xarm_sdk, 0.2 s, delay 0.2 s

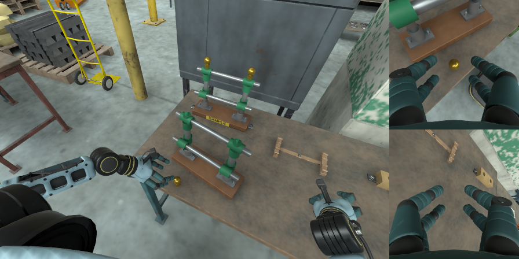R 473 -268 167, 72 -34 -61, 20 -74 64, 32, tips 19 -24 131, 19 24 131, -19 24 131, -19 -24 131. L 378 258 120, 47 -50 -72, -73 -69 1, 52, tips 18 34 131, 19 -34 132, -19 -34 131, -19 34 131. Base. Camera 124 32 720, 61 26 -75, 40 -92 0
right.set_servo_cartesian([473.4, -268.5, 166.7, 133.5, -27.7, 41.0])
right.set_gripper_position(241)
right.move_thumb(18.5, -24.1, 130.9)
right.move_index(18.6, 23.8, 131.3)
right.move_middle(-18.6, 24.0, 131.3)
right.move_ring(-18.6, -23.7, 131.4)
left.set_servo_cartesian([378.5, 257.6, 120.5, 179.5, -43.6, -46.3])
left.set_gripper_position(393)
left.move_thumb(18.3, 33.6, 131.0)
left.move_index(18.6, -34.2, 131.5)
left.move_middle(-18.6, -34.2, 131.2)
left.move_ring(-18.6, 33.9, 131.2)
base.move(0.0, 0.0, 0.0)

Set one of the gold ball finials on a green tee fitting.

right.set_servo_cartesian([473.4, -341.7, 190.8, 138.8, -33.4, 29.6])
right.set_gripper_position(240)
right.move_index(18.6, 23.7, 131.4)
right.move_middle(-18.6, 24.8, 130.5)
right.move_ring(-18.6, -23.6, 131.5)
left.set_servo_cartesian([383.1, 247.8, 93.7, 180.4, -41.8, -43.5])
left.set_gripper_position(391)
left.move_thumb(18.2, 33.7, 131.0)
left.move_index(18.6, -33.7, 131.5)
left.move_middle(-18.6, -34.5, 131.2)
left.move_ring(-18.6, 34.2, 131.2)
base.move(-0.1, -0.1, 0.0)
